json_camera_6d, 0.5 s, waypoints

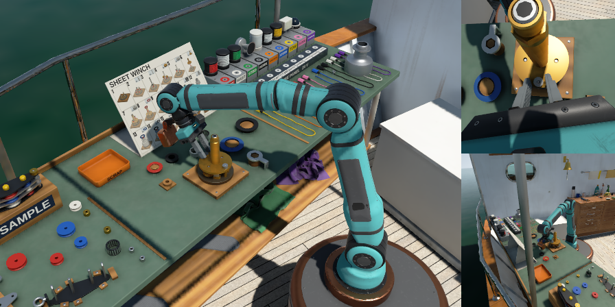R -90 -5 1693, 47 80 36, -45 57 -68, 28. Base. Camera 1168, 0 -77 -64
{"arm": {"position": [-0.090, -0.005, 1.693], "rotation": [0.755, -0.161, -0.636, -0.453, 0.574, -0.683], "gripper": 0.028}, "base": [0.000, 0.000, 0.000]}

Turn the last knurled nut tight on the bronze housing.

{"arm": {"position": [-0.088, -0.004, 1.691], "rotation": [0.753, -0.657, -0.045, 0.456, 0.570, -0.684], "gripper": 0.028}, "base": [0.000, 0.000, 0.000]}
